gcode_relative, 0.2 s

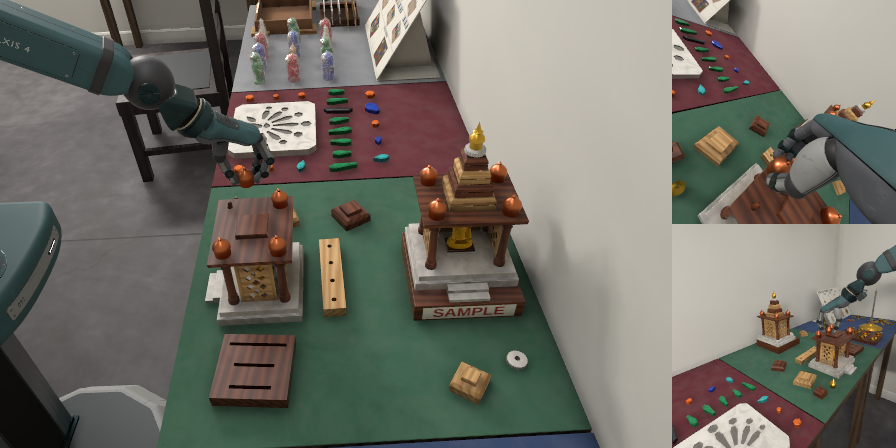R 522 150 200, 1 0 -100, 96 28 1, 21, tips 15 29 124, 24 63 126, 7 66 125. Base. Camera 685 -630 766, -1 75 -66, 100 -2 -4

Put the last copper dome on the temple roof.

G91 G1 X-20.2 Y-14.6 Z-7.3 A-0.1 B-0.1 C-1.0 S5.7
